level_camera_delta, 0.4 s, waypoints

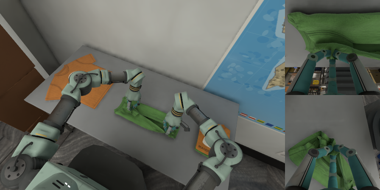R 174 824 277, -15 93 -32, -98 -18 -5, 3, tips 0 -7 147, 8 6 148, -9 7 147. L -48 830 428, -15 94 -32, 98 17 6, 3, tips 0 8 147, 8 -6 146, -9 -5 146. Base. Camera 888, 2 85 53, 100 -3 0

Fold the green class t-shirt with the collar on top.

R506496509491500504526t500525484i468480473m528482477 L495490491498501502521t500476484i472517477m528517477 B500500500
